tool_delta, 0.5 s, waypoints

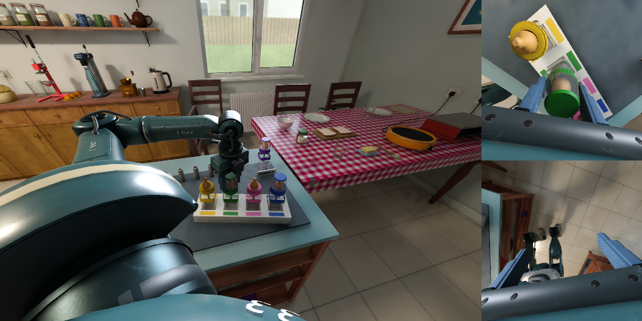R 453 57 -35, 0 100 0, 69 0 -72, 110. L -35 378 394, -5 100 5, 75 0 66, 51. Base. Head 46 36. Camera 533, 0 59 81, 100 0 0

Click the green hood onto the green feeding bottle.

R500500500 L498500503500493500495 B500500500
